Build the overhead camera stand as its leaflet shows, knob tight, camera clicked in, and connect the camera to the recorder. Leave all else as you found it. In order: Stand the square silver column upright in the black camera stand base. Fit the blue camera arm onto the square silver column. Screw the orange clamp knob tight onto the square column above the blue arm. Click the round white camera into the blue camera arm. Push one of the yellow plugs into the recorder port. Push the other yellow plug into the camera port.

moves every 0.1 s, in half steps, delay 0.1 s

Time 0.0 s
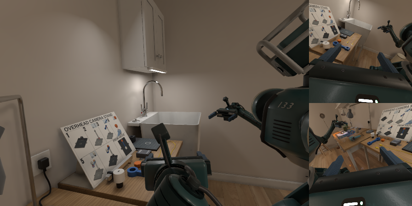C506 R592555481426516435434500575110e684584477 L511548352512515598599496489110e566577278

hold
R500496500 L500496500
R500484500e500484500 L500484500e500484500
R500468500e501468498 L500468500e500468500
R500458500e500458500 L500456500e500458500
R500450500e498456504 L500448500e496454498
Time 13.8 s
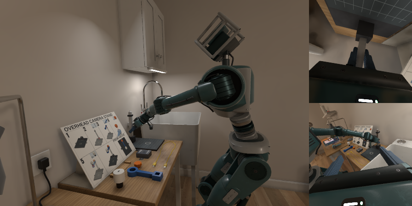C506 R573527571419516444443500582110e664557557 L453588547430567526466500406019e509529463

hold
L500504500500500500519
hold
hold
hold
hold
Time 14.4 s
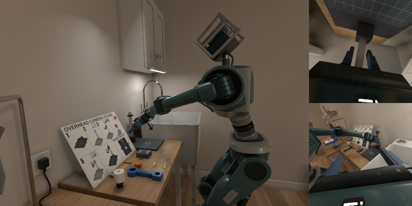C506 R573528571419516444443500582110e664557557 L453588547430567526466500406038e510529463

hold
hold
hold
L515482495
L533464488e470468472
L549454477498500495500
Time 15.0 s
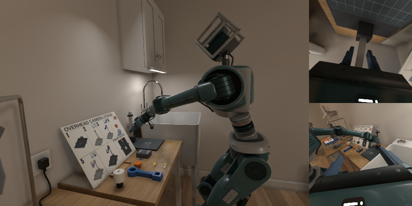C506 R573528571419516444443500582110e664557557 L456585546430567526465501406038e508529461

L561454467495500487505
L560476454490500472500
L558500440485500457500
L556514424480500448500
L557516411478502448500
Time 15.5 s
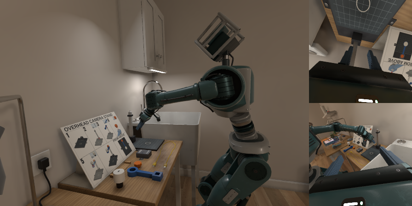C506 R573528571419516444443500582110e664557557 L471579534449584520465501406043e499520450

L551518393481502451500
L542520383485500459500
L535518376487500464500
L529518373489500469500
L524518376490500472500
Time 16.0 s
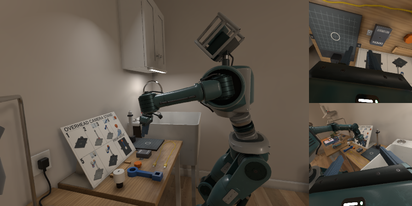C506 R573528571419516444443500582110e664557557 L483583504484599507464500407043e493521427

L523518371489500474500
L525518374489502474500
L525518374489502474500
L522516375489500474500
L522516375489500474500
